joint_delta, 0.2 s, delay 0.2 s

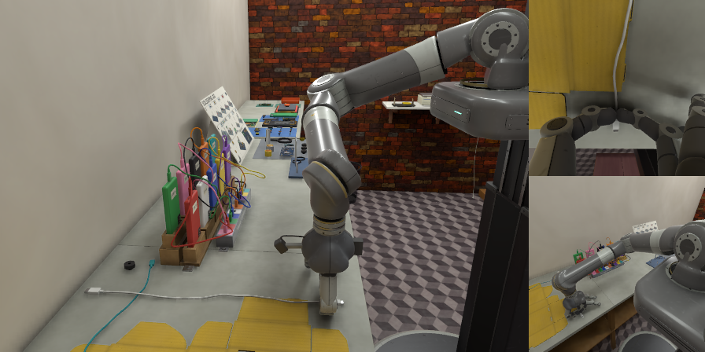R joints 25 110 73 106 98 -101 33, 459 250 804, -1 -6 -100, -9 -99 6, 0, tips 0 -13 157, 30 121 161, 0 8 161, -30 117 163. Torso joints 917. Base. Camera 583 951 1338, 0 -94 -34, -100 1 -1

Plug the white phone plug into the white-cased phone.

R498484503509517497508500t500502499i500500500m500495497r500500500 B500500500
